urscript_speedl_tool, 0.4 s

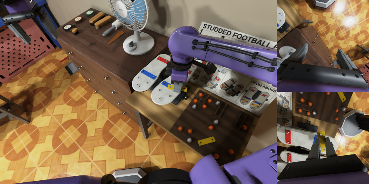R 96 468 327, 1 100 0, -26 0 -96, 21. L -382 264 442, 0 100 0, -100 0 -10, 94. Base. Camera 681, -10 83 55, 99 13 0

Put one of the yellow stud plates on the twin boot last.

speedl(in_tool([-0.209, -0.050, -0.002, 0.00, 0.00, 0.63]), a=5) # right
rq_move(255) # right
speedl(in_tool([0.000, 0.000, 0.000, 0.00, 0.00, 0.00]), a=5) # left
rq_move(0) # left
set_base([0.000, 0.000, 0.000])
